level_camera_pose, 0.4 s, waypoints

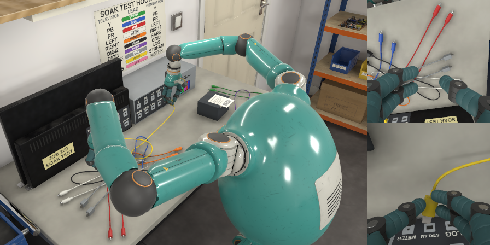R -46 844 1378, -5 100 4, -68 0 -74, 9, tips 0 -12 144, 12 11 144, -12 16 146. L -229 715 802, -7 99 11, -80 1 -60, 26, tips 0 22 146, 12 -21 147, -12 -21 147. Base. Camera 1785, 0 57 82, 100 -1 0
R488711595495600504432500426009t500500500i500500500m500500500 L443679450493599511420501440026t500500500i500500500m500500500 B500500500

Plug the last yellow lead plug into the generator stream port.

R484720602495600504444500417000t500510496i500498500m500487496 L443679451493599510420501440026
